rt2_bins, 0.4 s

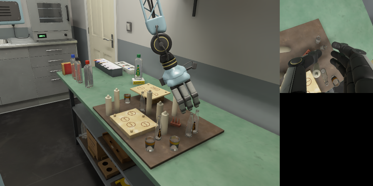R 548 -580 174, 16 -43 -89, -76 -63 18, 28, tips 0 -26 176, 30 24 178, 0 24 178, -30 24 178. Base. Camera -187 -835 550, 76 51 -40, 57 -82 2

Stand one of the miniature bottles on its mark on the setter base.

0 137 117 97 128 128 128 207 128 128 128 128 128 128 128 128 128 128 128 128 128 128 128
